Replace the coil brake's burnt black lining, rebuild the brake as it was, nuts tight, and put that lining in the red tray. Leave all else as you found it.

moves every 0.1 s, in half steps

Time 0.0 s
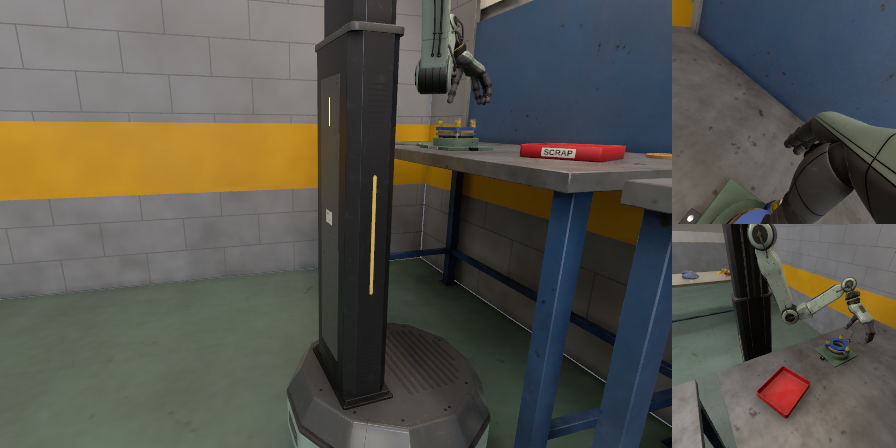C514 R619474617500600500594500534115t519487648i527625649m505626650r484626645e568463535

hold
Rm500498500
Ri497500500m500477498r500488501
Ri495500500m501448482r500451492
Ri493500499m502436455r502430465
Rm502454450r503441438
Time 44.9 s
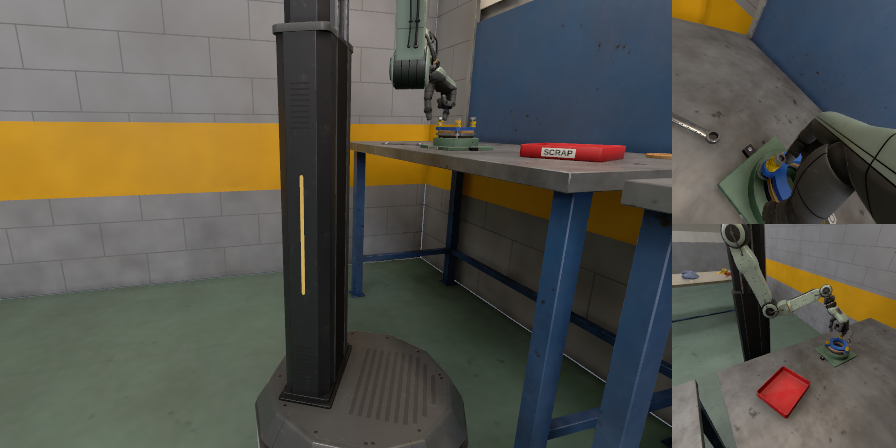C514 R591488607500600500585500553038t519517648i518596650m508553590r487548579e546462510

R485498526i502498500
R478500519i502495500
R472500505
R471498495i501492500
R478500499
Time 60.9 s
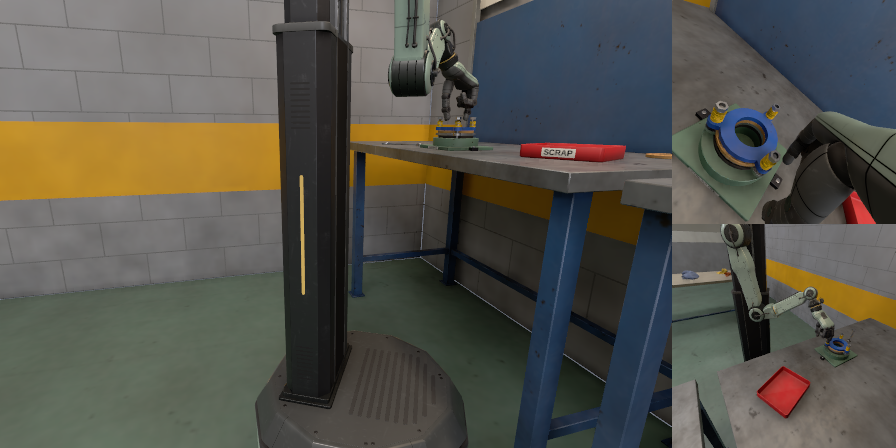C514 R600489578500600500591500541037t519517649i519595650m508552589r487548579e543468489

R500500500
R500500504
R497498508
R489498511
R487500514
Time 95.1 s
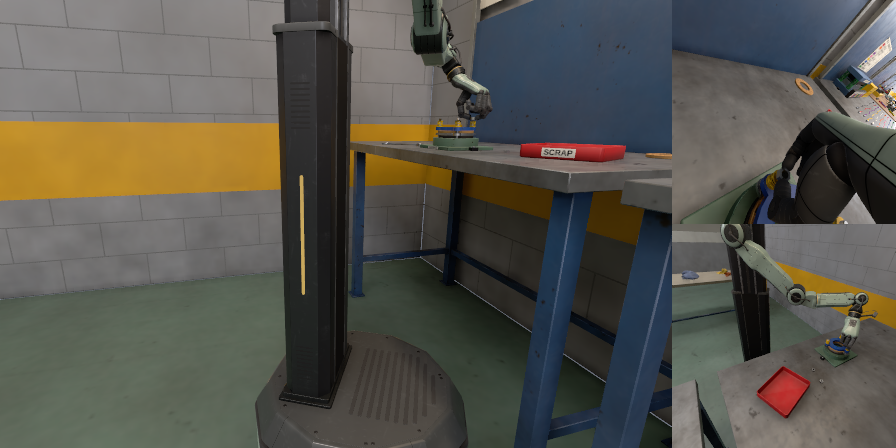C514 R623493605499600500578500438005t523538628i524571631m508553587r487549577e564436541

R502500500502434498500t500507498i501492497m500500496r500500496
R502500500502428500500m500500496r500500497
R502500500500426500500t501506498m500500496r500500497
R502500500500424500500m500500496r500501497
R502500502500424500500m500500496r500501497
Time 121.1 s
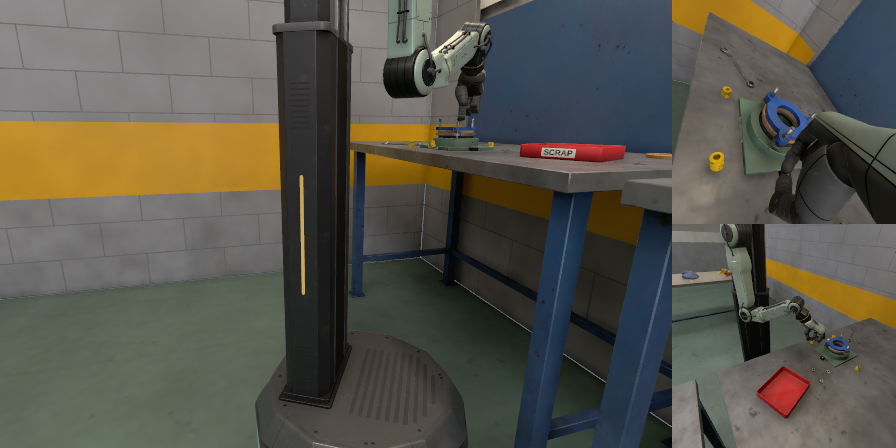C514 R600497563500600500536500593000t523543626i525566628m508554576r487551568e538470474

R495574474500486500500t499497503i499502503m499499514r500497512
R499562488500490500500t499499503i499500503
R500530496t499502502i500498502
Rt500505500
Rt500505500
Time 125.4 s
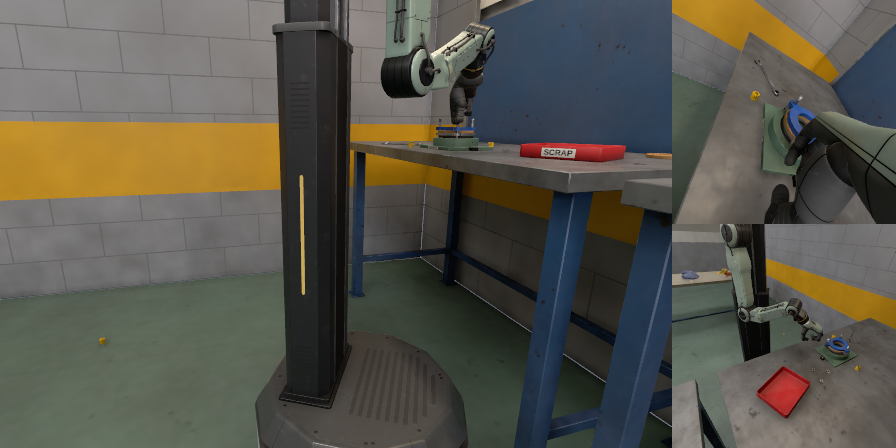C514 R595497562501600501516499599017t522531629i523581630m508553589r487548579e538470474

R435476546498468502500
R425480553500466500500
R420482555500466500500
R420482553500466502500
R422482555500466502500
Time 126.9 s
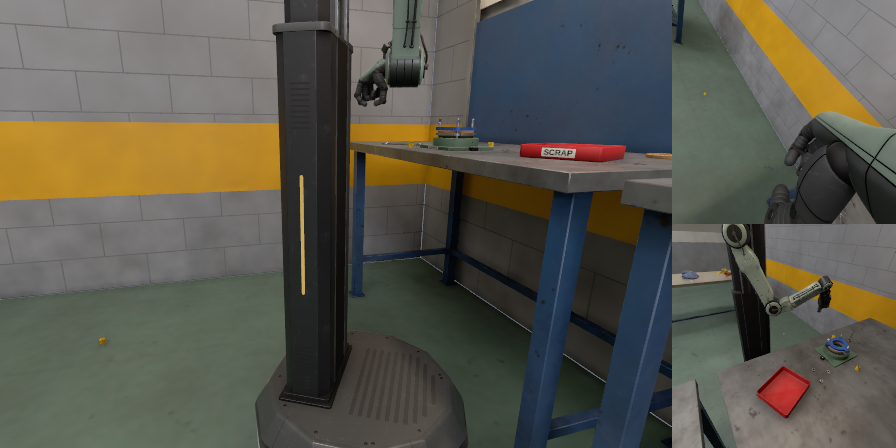C514 R530481606501600499425501567017t522531629i523581630m508553589r487548579e543460514

R427484553502468502500
R435484546500472502500
R446486538500476502500
R459490529502482502500
R470494520502488502500
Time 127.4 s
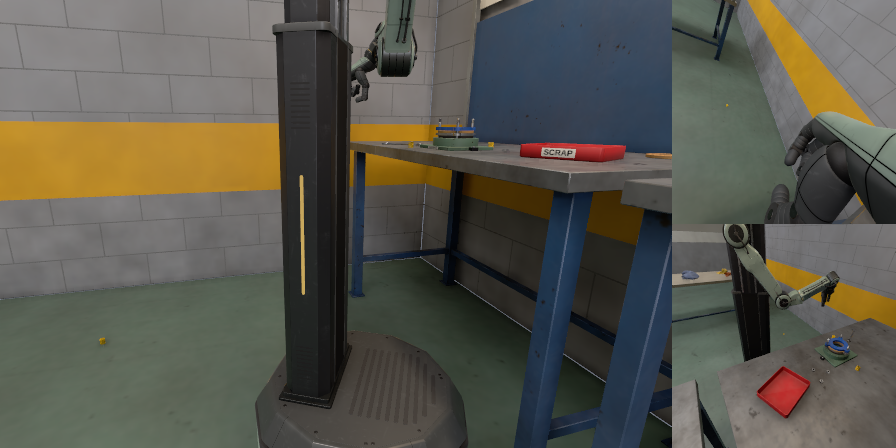C514 R513478618500600500411501546017t522531629i523581630m508553589r487548579e539452529

R483496510
R496498504500498500500
R502500500
hold
hold
B500500502
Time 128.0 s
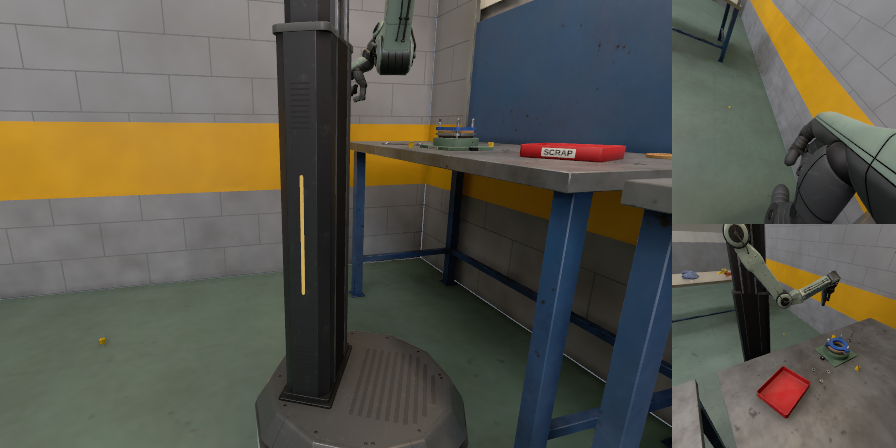C514 R511477619500600500410500543017t522531629i523581630m508553589r487548579e538451531

B500500505
B500500510
B500500514
B500500517
B500500520
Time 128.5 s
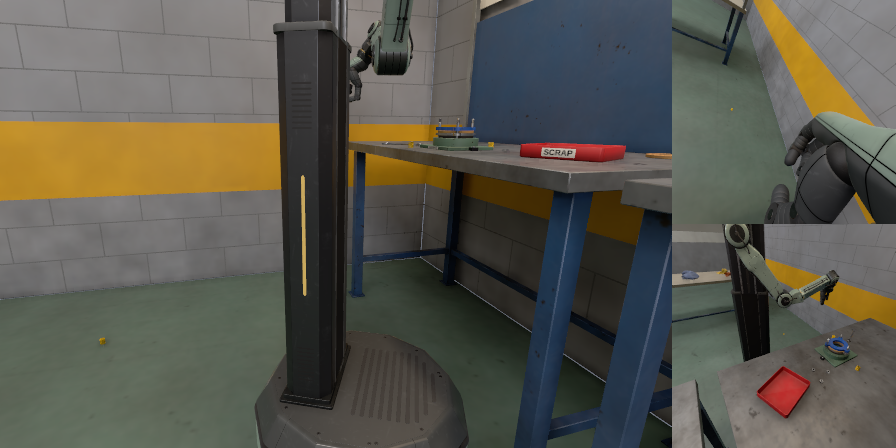C514 R505477619500600500408500539017t522531629i523581630m508553589r487548579e536451532

B500500524
R498500500 B500500528
B500500531
B500500534
B500500537
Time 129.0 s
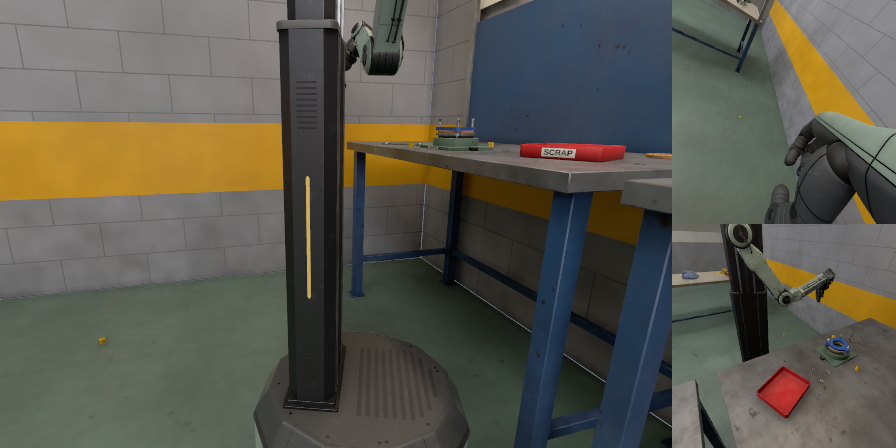C514 R489477617500600500404500529017t522531629i523581630m508553589r487548579e529451534

B500500540
B500500544
B500500547
B500500549
B500500551
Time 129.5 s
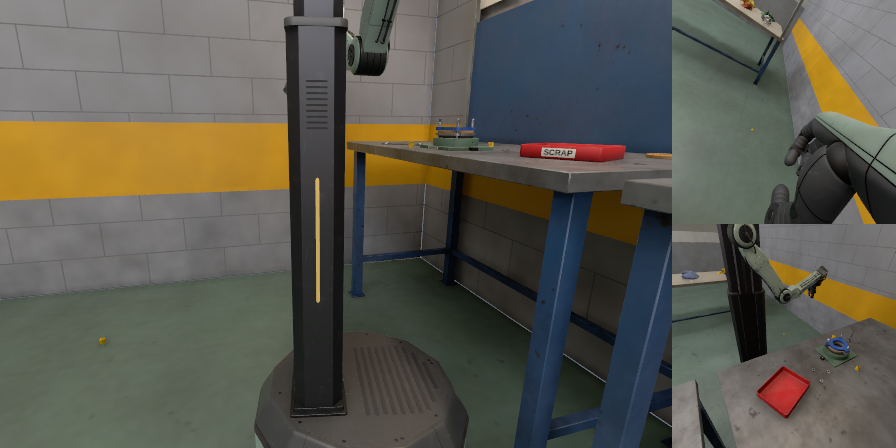C514 R465477610500600500401500511017t522531629i523581630m508553589r487548579e519451535

R500498498 B500500554
B500500557
B500500559
B500500561
B500500563
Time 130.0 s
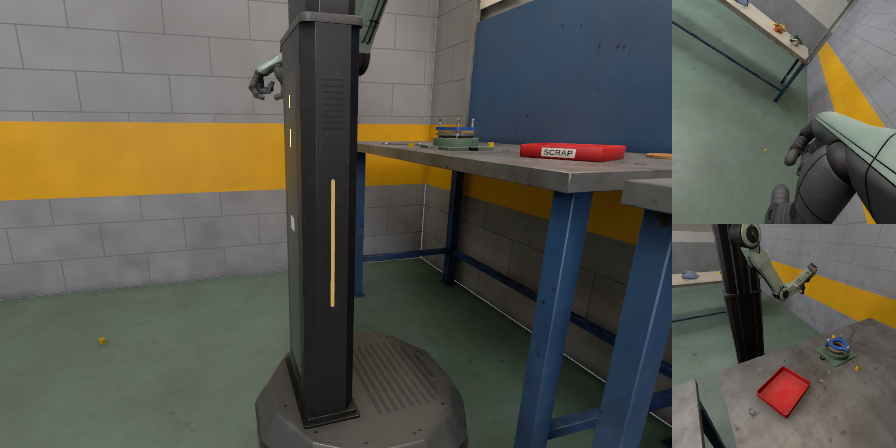C514 R436477595500600500401500489017t522531629i523581630m508553589r487548579e506451534

B500500564
B500500565
B500500567
R500500498 B500500569
B500500569
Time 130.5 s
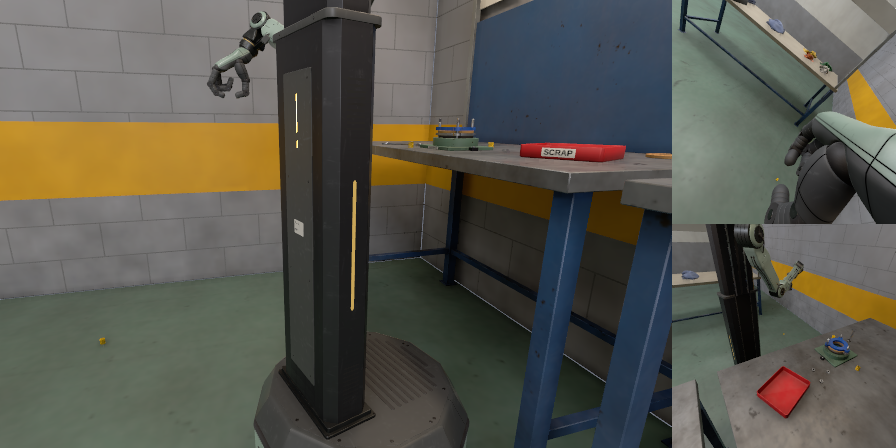C514 R409477570500600500407500464017t522531629i523581630m508553589r487548579e491451529

B500500569
R500500500 B500500569
B500500570
B500500570
B500500570
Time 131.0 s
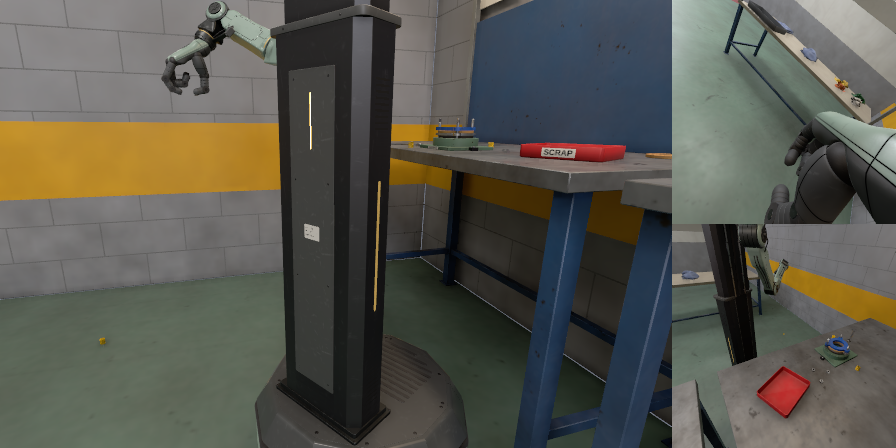C514 R387477537500600500420500440017t522531629i523581630m508553589r487548579e478451520

B500500570
B500500569
B500500568
B500500568
B500500567
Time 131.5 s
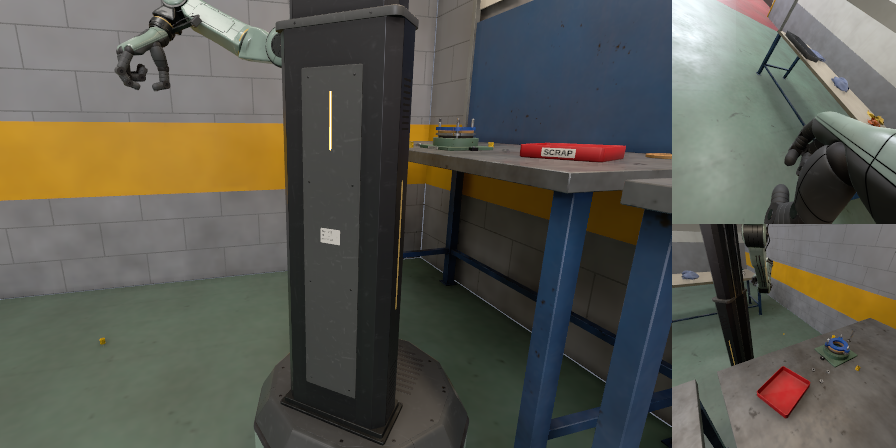C514 R375477501500600500439500421017t522531629i523581630m508553589r487548579e467451509

B500500565
B500500563
B500500562
B500500560
B500500558
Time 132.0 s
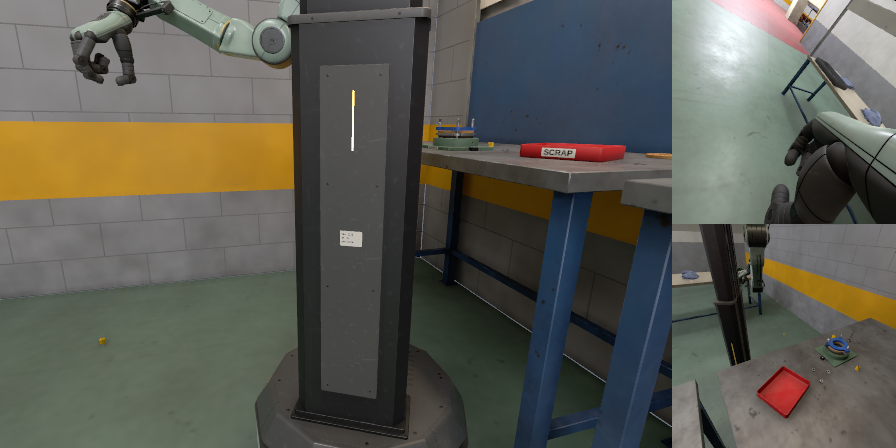C514 R374477465500600500460500408017t522531629i523581630m508553589r487548579e461451496

B500500556
B500500554
B500500551
B500500548
B500500545
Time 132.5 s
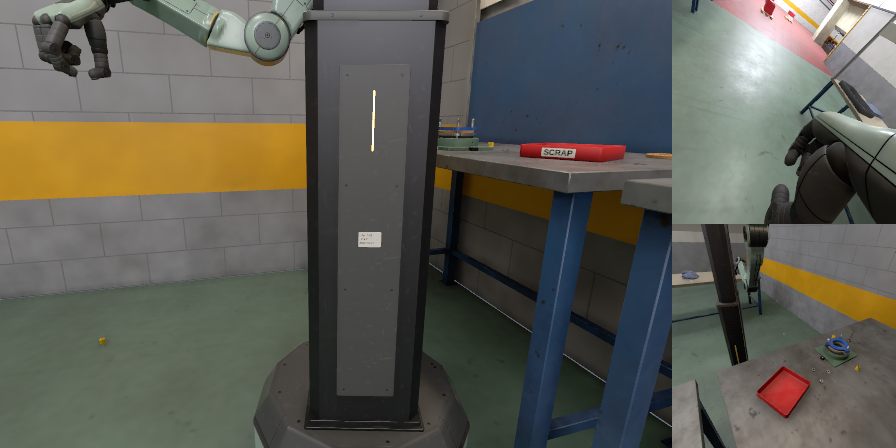C514 R379477436500600500480500402017t522531629i523581630m508553589r487548579e458451484

B500500542
B500500539
R500500502 B500500536
B500500533
B500500530
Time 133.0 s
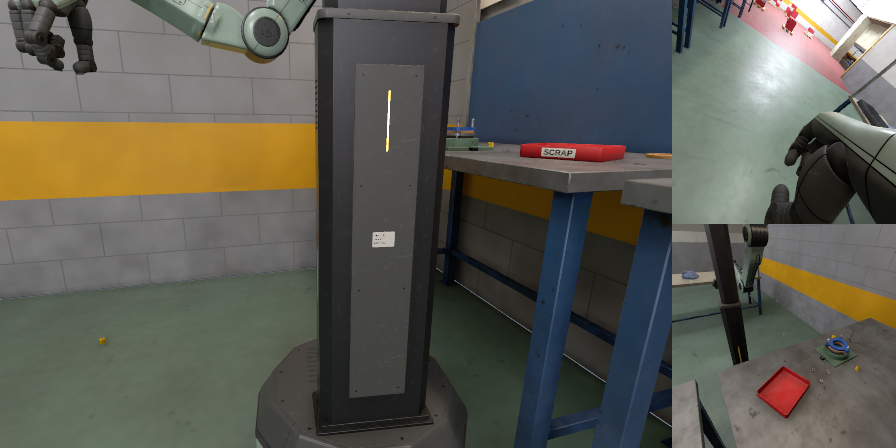C514 R386477417500600500495500400017t522531629i523581630m508553589r487548579e458451475

B500500526
B500500522
B500500519
B500500516
R498498502 B500500511
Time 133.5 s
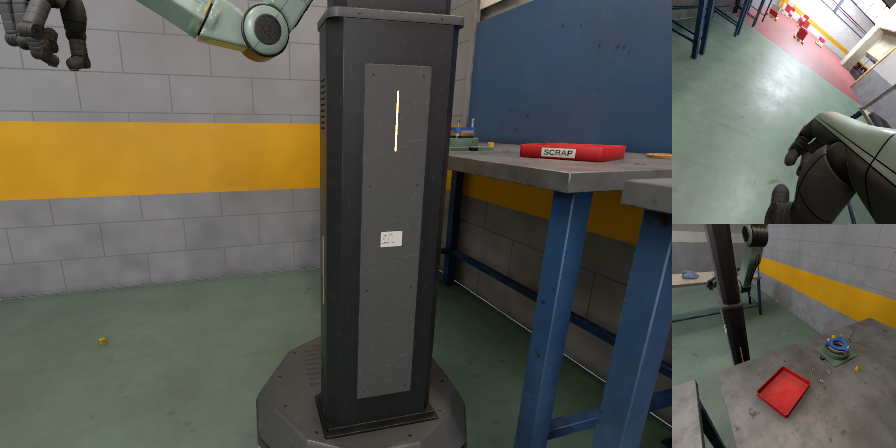C514 R392477406500600500503500400017t522531629i523581630m508553589r487548579e458451470

B500500507
B500500504
B501500502
B504500502
B509500505
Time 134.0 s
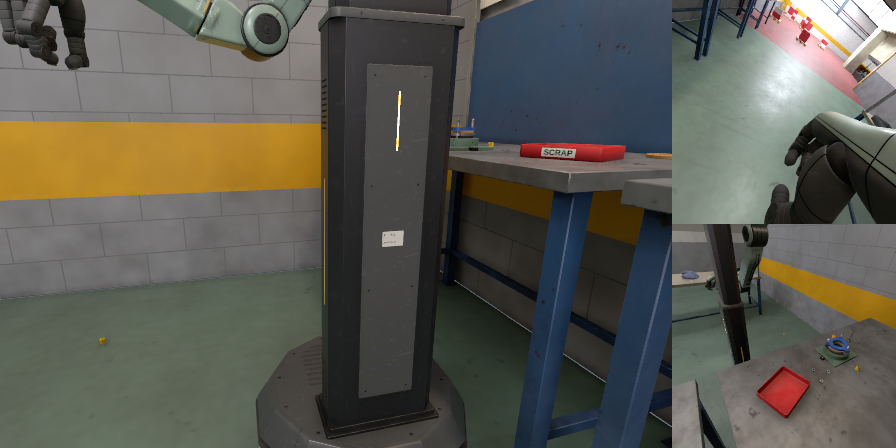C514 R393477404500600500505500400017t522531629i523581630m508553589r487548579e458451470

R500500502 B515500508
R500500504498500500500 B519500510
B524500512
B528500515
B532500518
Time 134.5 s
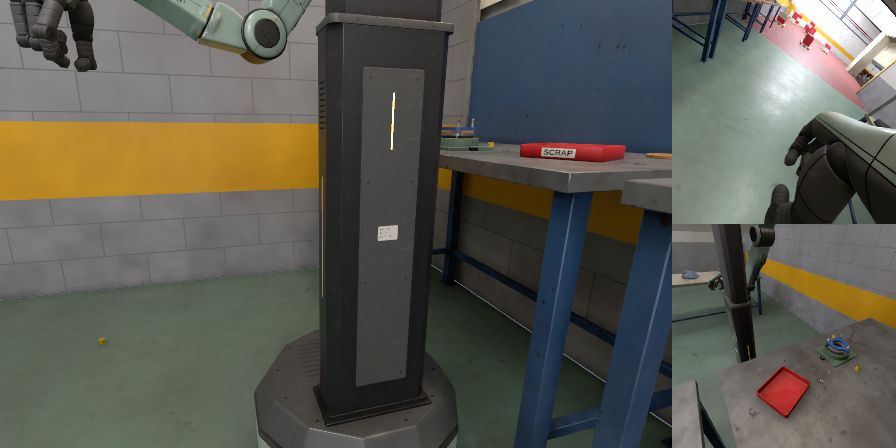C514 R393477411500600500509500400017t522531629i523581630m508553589r487548579e455451479

B536501520
R500500500 B541501522
B545501523
B548501524
B550501527
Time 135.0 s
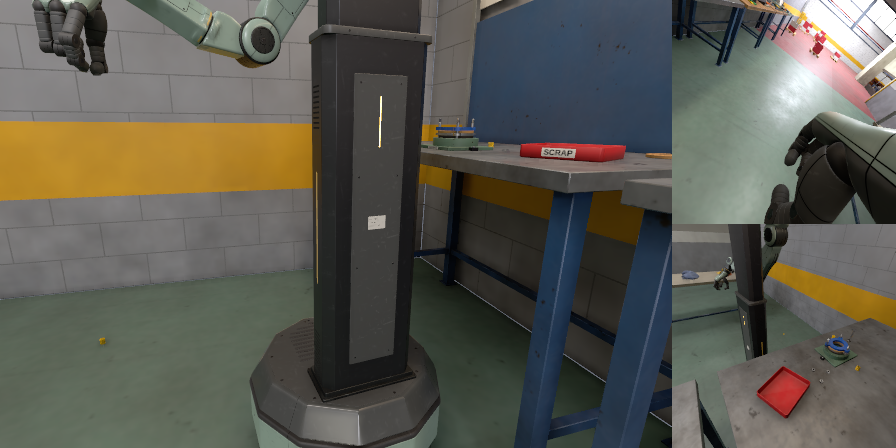C514 R392477423500600500517500402017t522531629i523581630m508553589r487548579e449451496

B553501528
B556502530
B559502531
B561502531
B562502531
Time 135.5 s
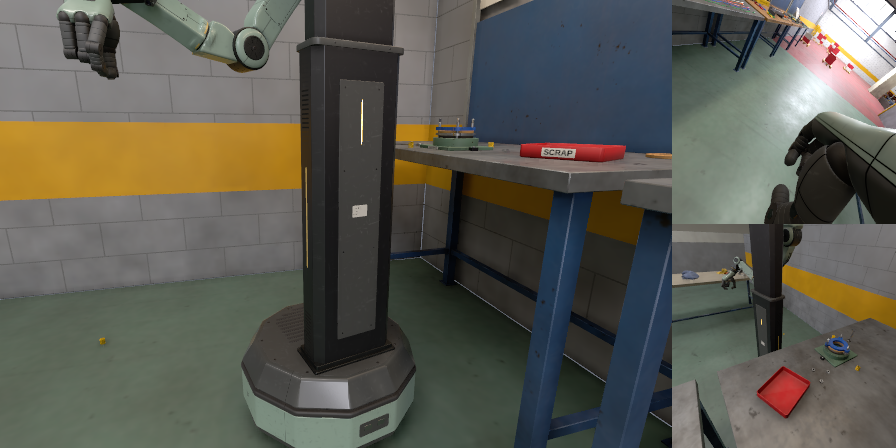C514 R390477439500600500529500404017t522531629i523581630m508553589r487548579e437451518

B563502533
R500500498 B564502533
B565502534
B565502534
B565502534
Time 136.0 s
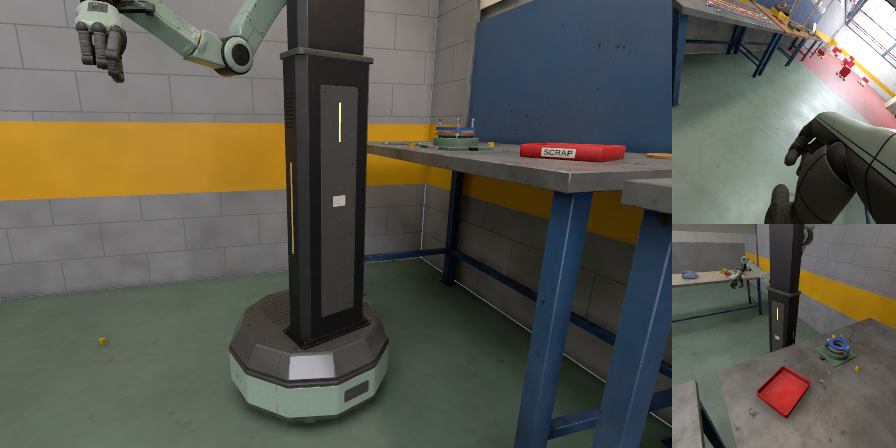C514 R385477456500600500541500409017t522531629i523581630m508553589r487548579e421451542

B564502533
B564502533
B562502532
B560502532
B558502530
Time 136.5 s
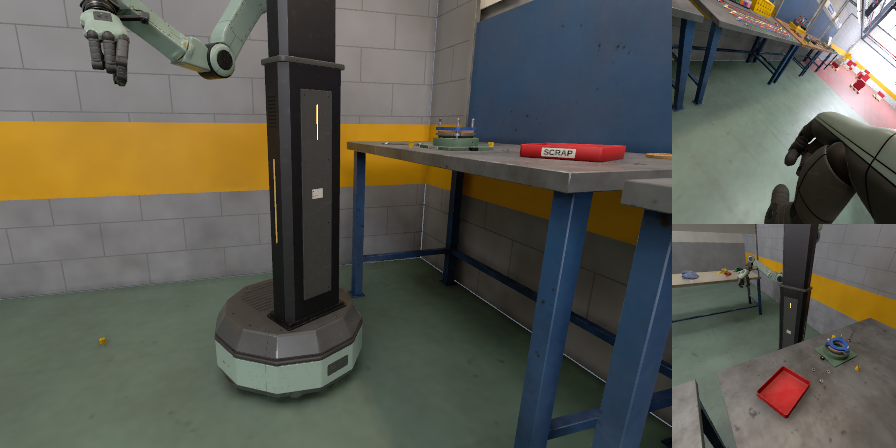C514 R377477473500600500553500415017t522531629i523581630m508553589r487548579e402451562

B556502529
B554502527
B551502525
B547501523
B543501522
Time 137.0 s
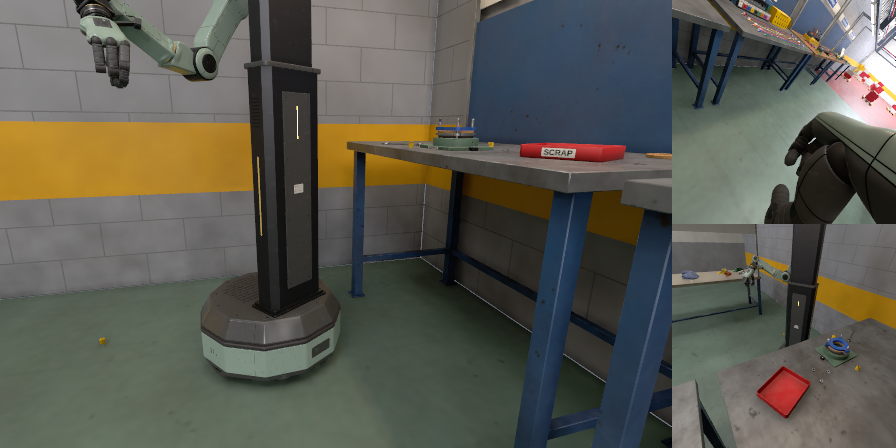C514 R370477485500600500561500421017t522531629i523581630m508553589r487548579e385451578

B540501521
B536501519
R500500500 B532501516
B528501514
B523501511
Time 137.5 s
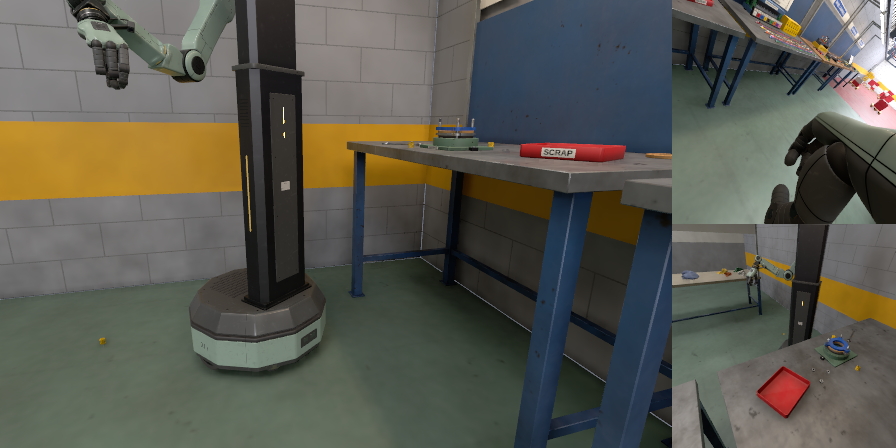C514 R364477494500600500567500426017t522531629i523581630m508553589r487548579e372451587

B518501509
B514501507
B509501505
B504501503
hold
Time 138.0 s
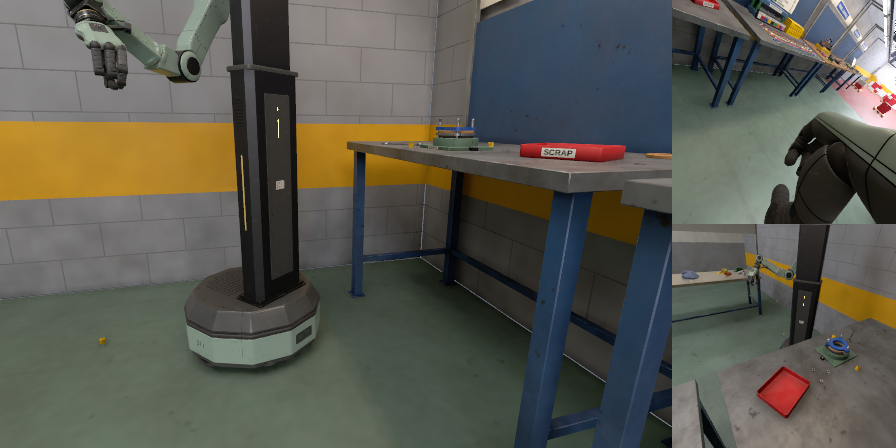C514 R361477497500600500569500427017t522531629i523581630m508553589r487548579e368451590

hold
B500500500
R500504500
R498510502e500510500
R500518502e500520500
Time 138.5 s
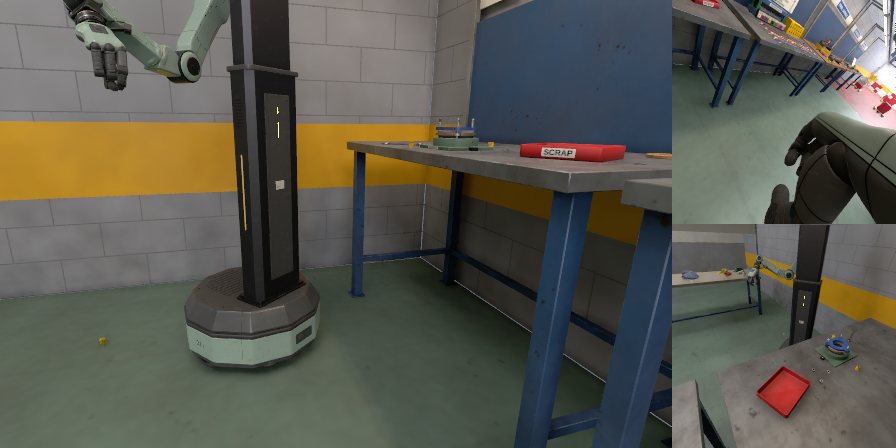C514 R361479497500600500569500427017t522531629i523581630m508553589r487548579e368452590

R500522500e500526500
R500528498e500530498
R500534500e500536500
R500540502e500540500
R500544500e500542502
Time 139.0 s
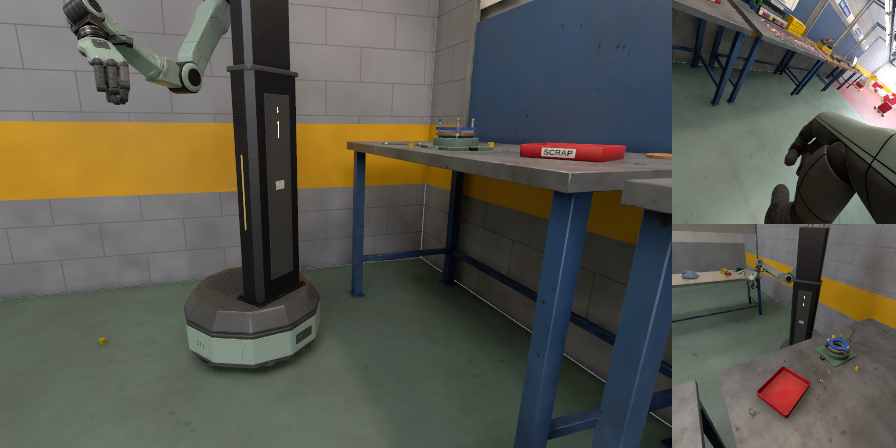C514 R361488497500600500569500427017t522531629i523581630m508553589r487548579e368461590

R500550500e500542502
R500548500e500542502
R500544500e500542502
R500538500e500540500
R500538502e500540500
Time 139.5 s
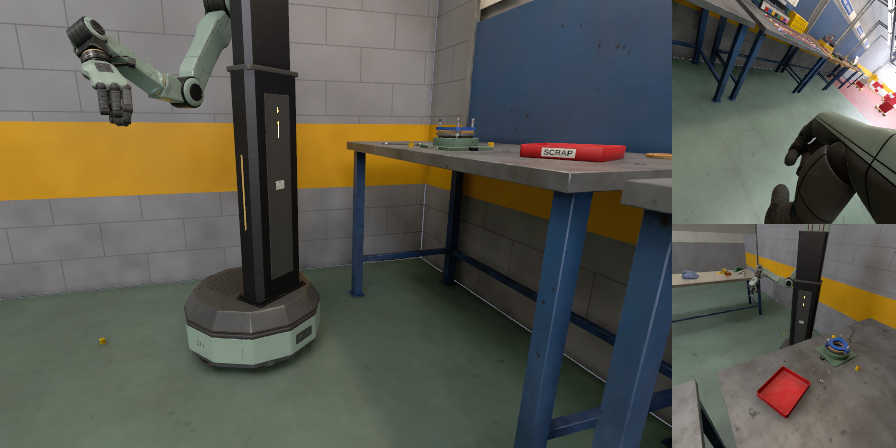C514 R361501497500600500569500427017t522531629i523581630m508553589r487548579e368472590

R500538500e500540500
R500540500e500540500
R500538500e500540500
R500538500e500540500
R500538500e500540500
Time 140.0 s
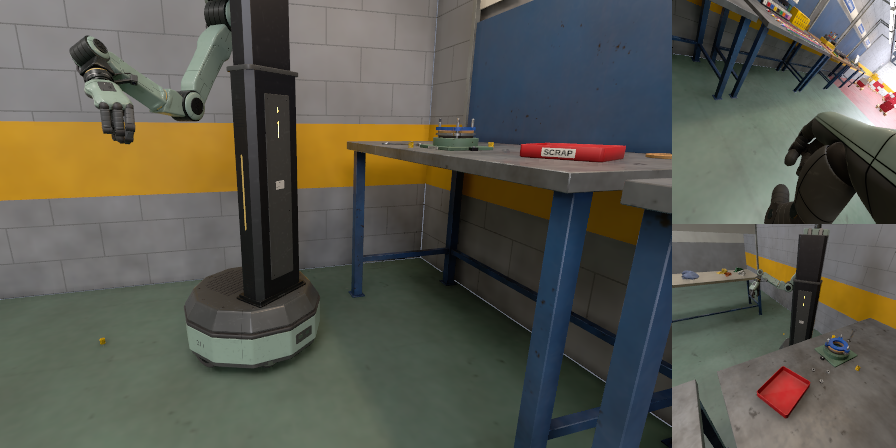C514 R361512497500600500569500427017t522531629i523581630m508553589r487548579e368484590

R500540500e500540500
R500540500e500540500
R500538500e500540500
R502540502e500540502
R502536502e500538500
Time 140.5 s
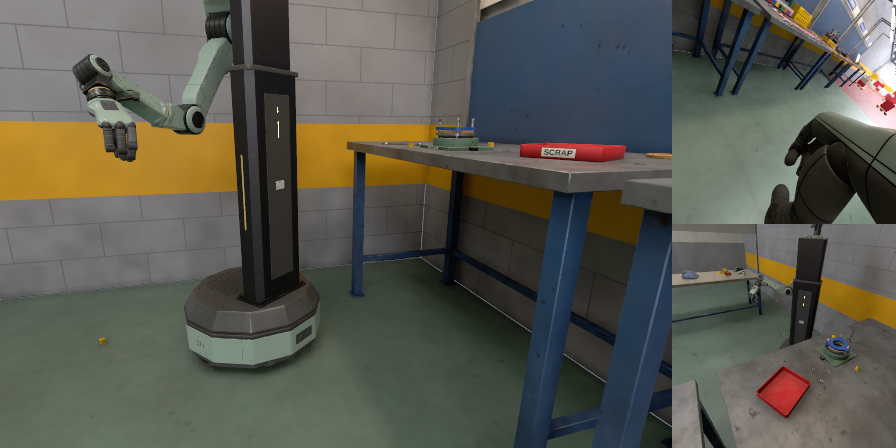C514 R361523497500600500569500427017t522531629i523581630m508553589r487548579e368495590

R500536500e500538500
R500540500e500540500
R500542500e500540500
R500540500e500540500
R500538500e500540500
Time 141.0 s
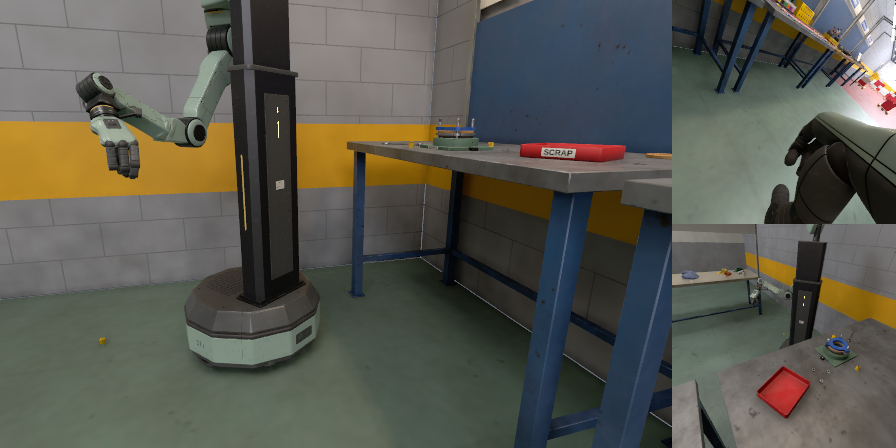C514 R361534497500600500569500427017t522531629i523581630m508553589r487548579e368506590

R500540500e500540500
R500538500e500540500
R500540500e500540500
R500538500e500540500
R500540500e500540500
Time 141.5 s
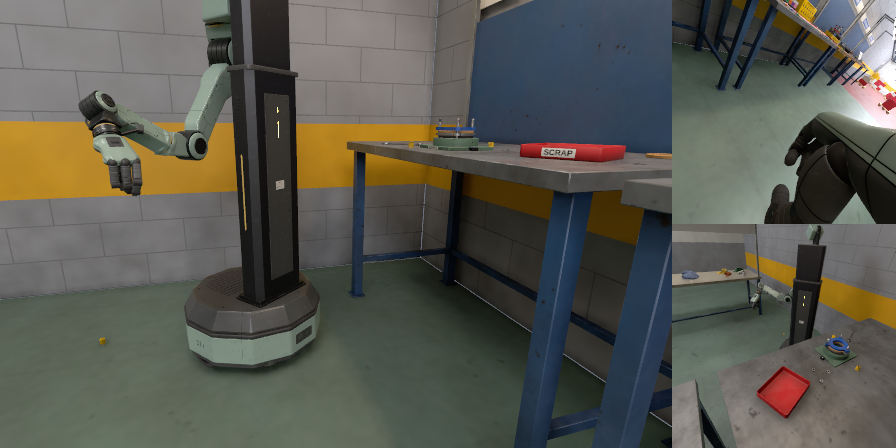C514 R361545497500600500569500427017t522531629i523581630m508553589r487548579e368517590

R500538500e500540500
R500538502e500540500
R500538500e500540500
R500542500e500540500
R500540500e500540500
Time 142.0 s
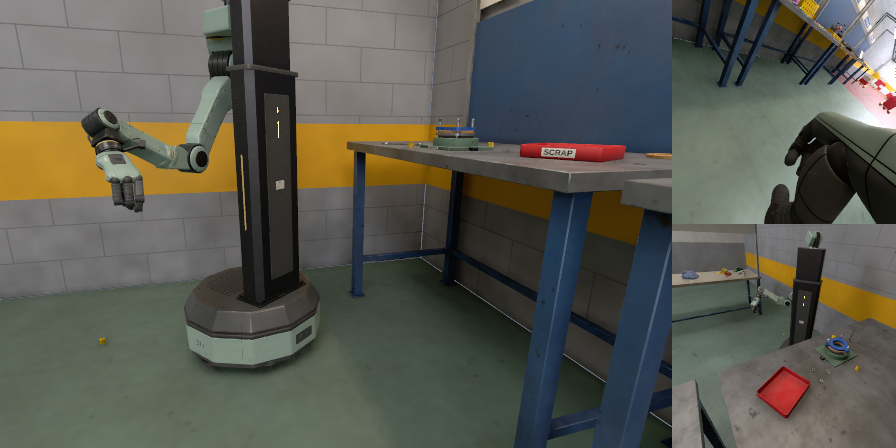C514 R361557497500600500569500427017t522531629i523581630m508553589r487548579e368529590

R500538500e500540500
R500540500e500540500
R500542500e500540502
R500540500e500540500
R500538502e500542500
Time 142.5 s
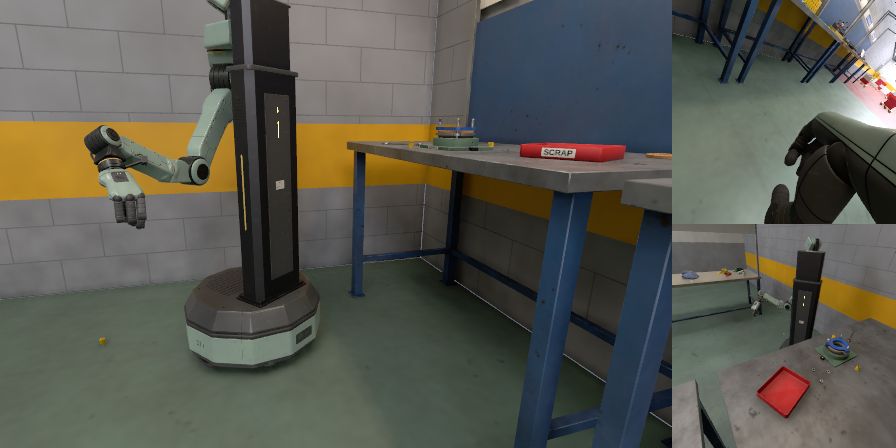C514 R361568497500600500569500427017t522531629i523581630m508553589r487548579e368540590

R500536502e500542500
R500534500e500540498
R500528500e498536496
R500520500e500526498
R500514500e500514500
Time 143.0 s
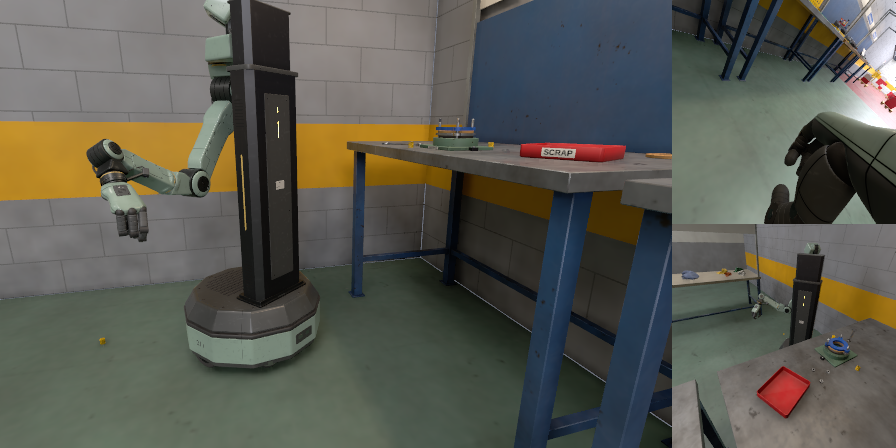C514 R361576497500600500569500427017t522531629i523581630m508553589r487548579e368550590

R500508500e500506500
hold
hold
hold
R500502500
R500508500e500506500
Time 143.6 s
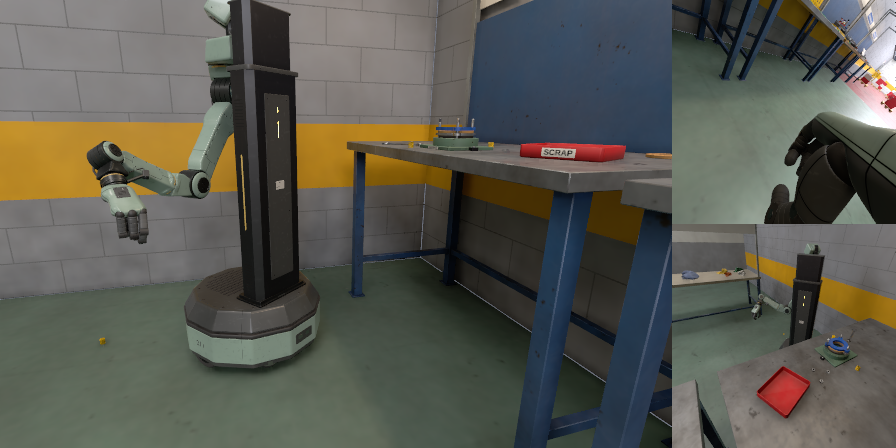C514 R361577497500600500569500427017t522531629i523581630m508553589r487548579e368551590

R500516500e500516500
R500522500e500524500
R500528500e500530500
R500534500e500536500
R500542500e500540502
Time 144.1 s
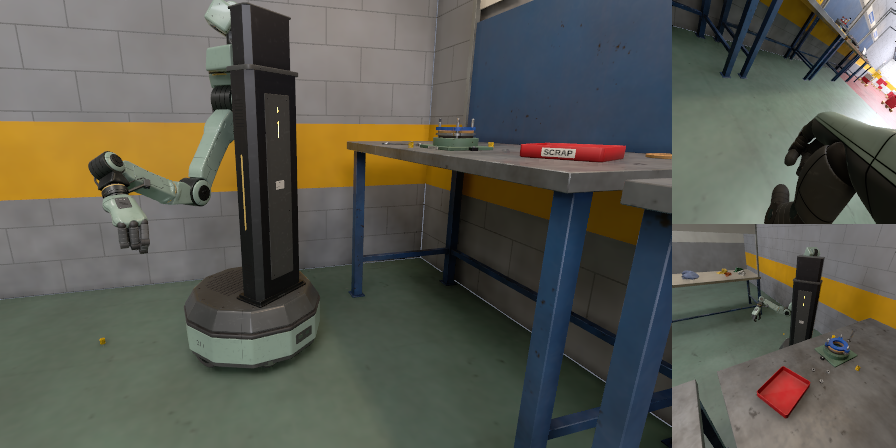C514 R361584497500600500569500427017t522531629i523581630m508553589r487548579e368558590

R500548500e502542504
R500550500e502542504
R500546500e500542502
R500540500e500542500
R500540500e500542500
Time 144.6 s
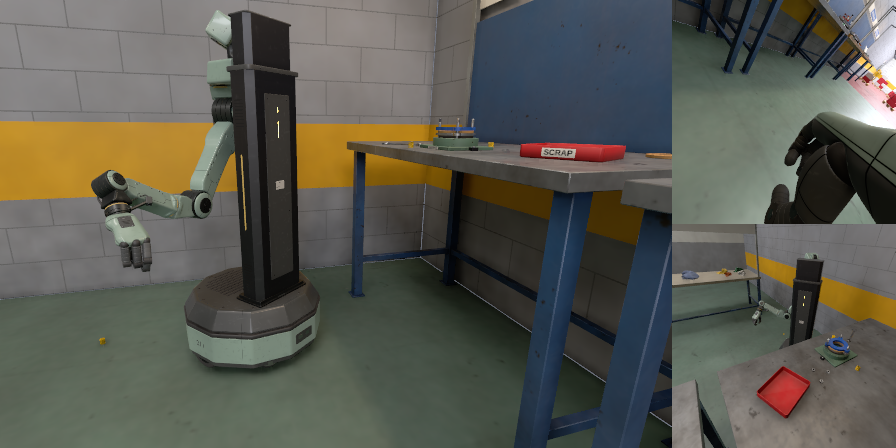C514 R361598497500600500569500427017t522531629i523581630m508553589r487548579e368569590

R500540500e500542502
R500538502e500540500
R500538502e500540500
R500542500e500542500
R500542500e500542500
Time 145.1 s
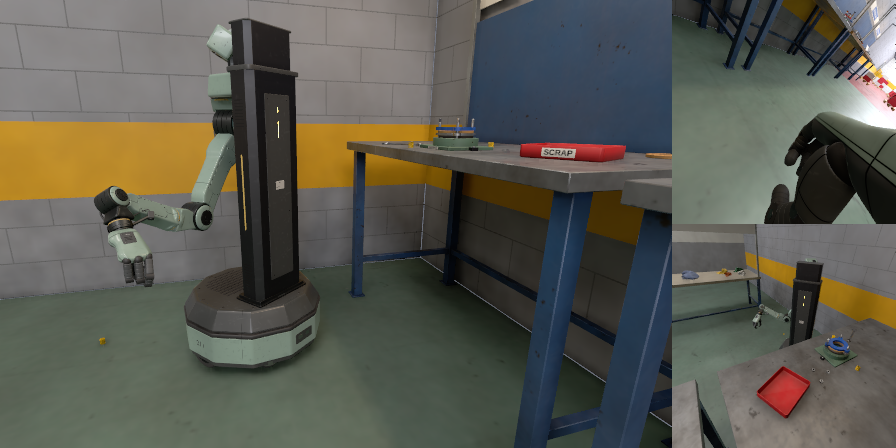C514 R361610497500600500569500427017t522531629i523581630m508553589r487548579e368581590

R500542500e500542500
R500542500e500542500
R500540500e500542500
R500542500e500542500
R500540500e500540500
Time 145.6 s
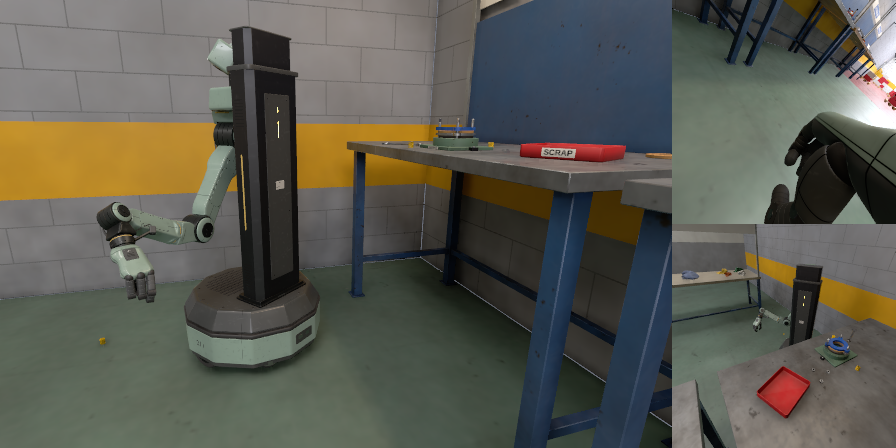C514 R361622497500600500569500427017t522531629i523581630m508553589r487548579e368593590

R500538500e500538500
R500538500e500538500
R502538500e500540500
R502540500e500542500
R500540500e500542500
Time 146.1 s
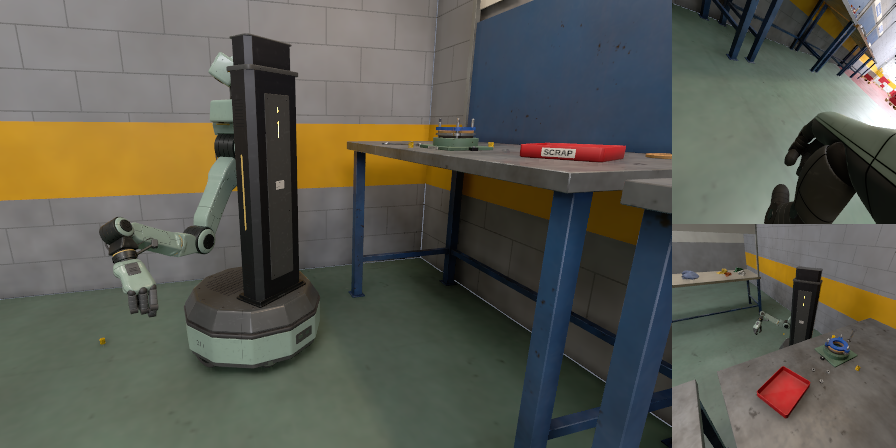C514 R361633497500600500569500427017t522531629i523581630m508553589r487548579e368604590

R500540500e500542500
R500542500e500542500
R500544500e500542500
R500542500e500542500
R500540500e500542500
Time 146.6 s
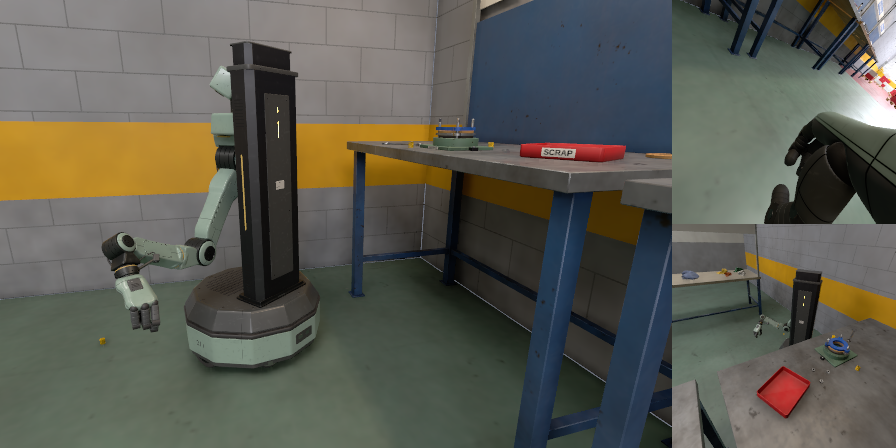C514 R361644497500600500569500427017t522531629i523581630m508553589r487548579e368616590

R500540500e500542500
R500542500e500542500
R500540500e500542500
R500532500e500540498
R500524500e498534498
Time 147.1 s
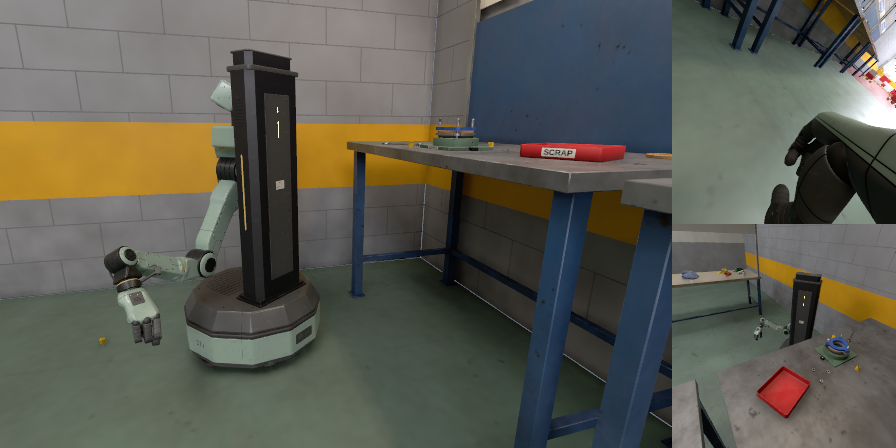C514 R361655497500600500569500427017t522531629i523581630m508553589r487548579e368627590

R500518500e500524498
R500512500e500512500
hold
hold
hold
R485506508500506500500
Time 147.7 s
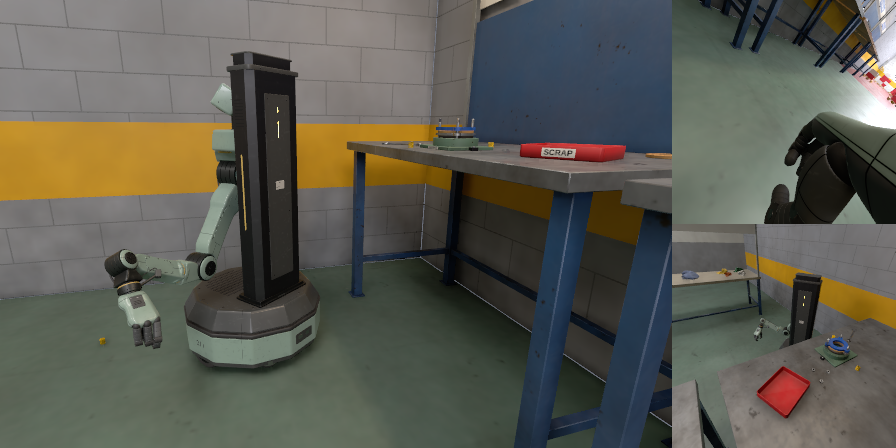C514 R361657497500600500569500427017t522531629i523581630m508553589r487548579e368631590

R470510518500512500500
R457512525500516500500
R443516529500520500500
R428520536500526500500
R418522541500530500500
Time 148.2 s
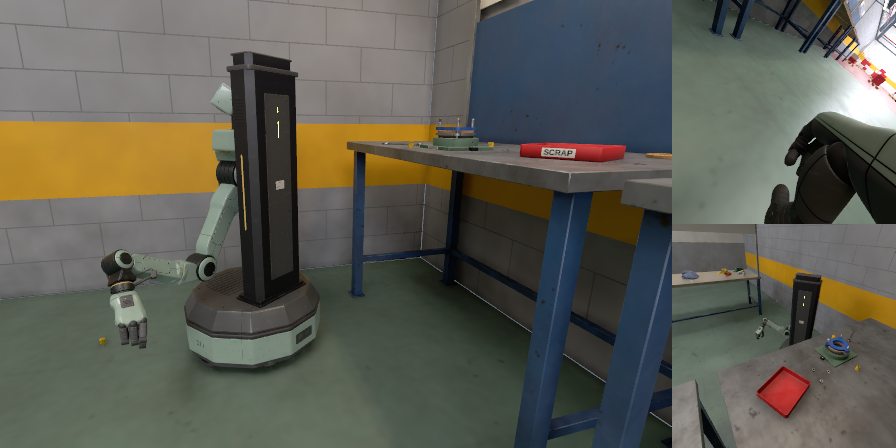C514 R347661504501600499555499416017t522531629i523581630m508553589r487548579e365634597

R415524546500532500500
R413524546500532502500
R413524546500532502500
R413526546502534502500
R415526548502534502500
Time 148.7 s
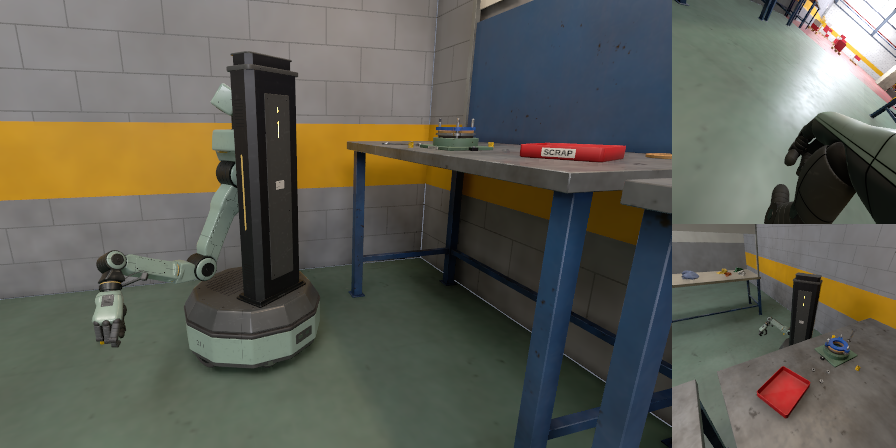C514 R323668517501600500526500403017t522531629i523581630m508553589r487548579e361638608

R415526552500534502500
R418526554500534500500
R418526556500534500500
R422528559500534502500
R425530563500534502500
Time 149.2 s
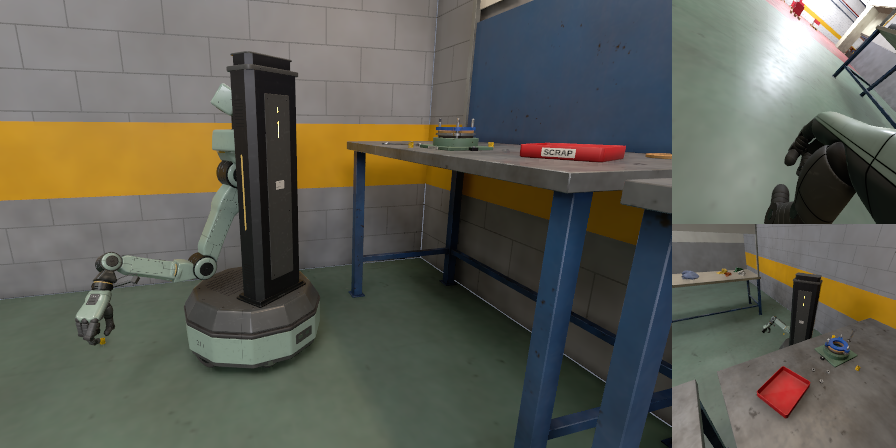C514 R299675533501600499493499400017t522531629i523581630m508553589r487548579e359641617

R429528562500532502500
R435528562502532502500
R441528561502530502500
R444526561500530502500
R447524562500530502500
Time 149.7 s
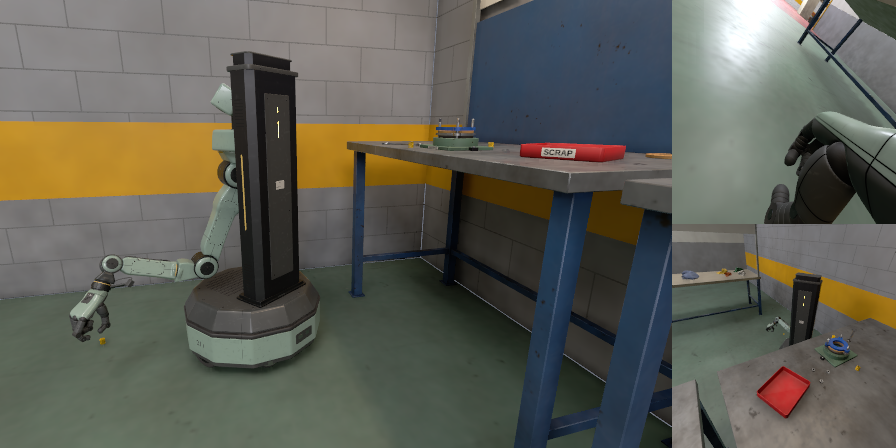C514 R281683550501600499463500407017t522531629i523581630m508553589r487548579e359642625

R451526564502528502500
R453528564502528502500
R453528566500528500500
R455526567500528500500
R460528569502528502500
